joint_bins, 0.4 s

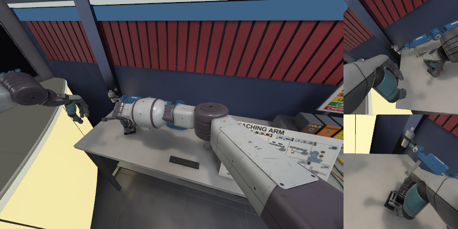R joints 96 -7 -97 67 45 -63 69, 751 347 894, -1 0 -100, 95 30 -1, 45, tips 21 25 153, 30 90 154, 5 90 155. L joints 116 88 -96 118 64 -62 47, 620 500 1092, 0 -1 -100, -98 -18 0, 28, tips 21 -34 153, 30 -83 154, 5 -82 154. Torso joints 503. Base. Head 3 39. Camera 185 5 1484, 78 4 -63, 5 -100 0

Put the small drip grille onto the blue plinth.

126 128 131 127 125 127 127 64 128 128 128 128 128 128 128 128 128 128 128 128 128 128 128 128 60 128 128 128 128 128 128 128 128 128 128 128 128 128 128 128
